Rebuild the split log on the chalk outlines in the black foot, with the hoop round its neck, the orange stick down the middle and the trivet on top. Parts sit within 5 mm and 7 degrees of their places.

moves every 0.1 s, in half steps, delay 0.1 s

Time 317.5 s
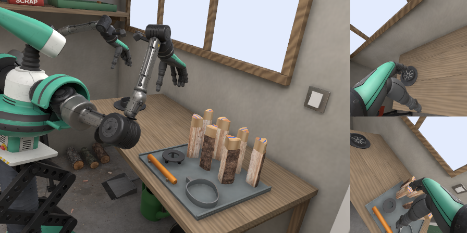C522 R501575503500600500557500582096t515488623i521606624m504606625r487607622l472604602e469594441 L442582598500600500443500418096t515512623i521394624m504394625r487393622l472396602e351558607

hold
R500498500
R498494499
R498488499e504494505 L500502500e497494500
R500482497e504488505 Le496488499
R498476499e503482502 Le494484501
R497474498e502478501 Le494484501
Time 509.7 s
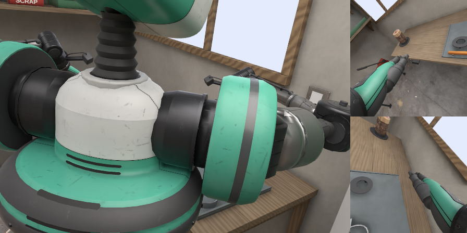C522 R556599491500600502506498600029t555604575i526643597m505653602r482645597l460622587e596554388 L426588473500600500487500401029t555396574i527357597m504347602r483355597l460377585e360545391

Rl500501499 B477479500
Rl500501498 B480481500
Rl500501498 B482482500
B484484500
Rl499501498 B486487500
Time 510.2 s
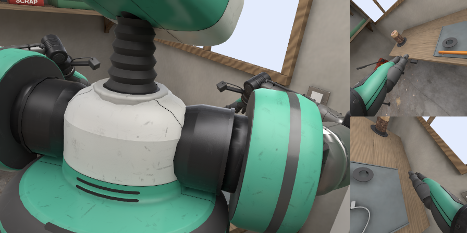C522 R564599479500600502506498600029t555604575i526643597m505653602r482645597l461622587e604554376 L434588460500600500487500401029t555396574i527357597m504347602r483355597l460377585e367545379

B488489500
B491491500
B493494500
B496497500
Rl500502497
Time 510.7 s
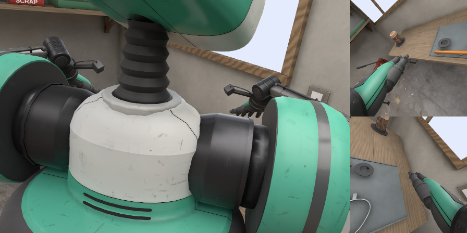C522 R568599473500600502506498600029t555604575i526643597m505653602r482645597l460621588e606554371 L438587454500600500487500401029t555396574i527357597m504347602r483355597l460377585e370545373

hold
hold
hold
hold
hold
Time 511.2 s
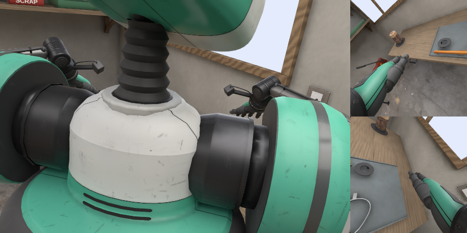C522 R567600473500600502506498600029t555604575i526643597m505653602r482645597l461621588e606554371 L437588454500600499487499401029t555396574i527357597m504347602r483355597l460377585e370545373

R500502497496504502500 L510504500496496499500
R497506498491510506500 L522510504491490496500
R495512496484518511500 L541518508483480493500
R495516494478524516500 L559524511477474488500
R494520491475528521500 L574530510472468484500
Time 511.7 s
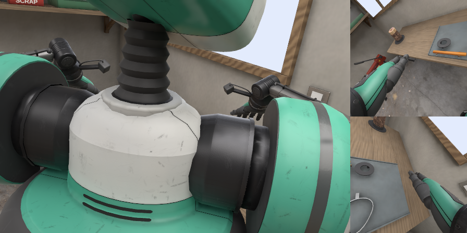C522 R566601471495600495514506599029t555604575i526643597m505653602r482645597l461621588e604554373 L443590455504600492497492400029t555396574i527357597m504347602r483355597l460377585e376563385

R496520489473532523500 L580532509470466483500
R495520486475532524500 L581532508471466481500
R495520486477532525500 L578530508473466480500
R495522486477532528500 L577532507475466477500
R495522486479532529500 L575532506476466475500
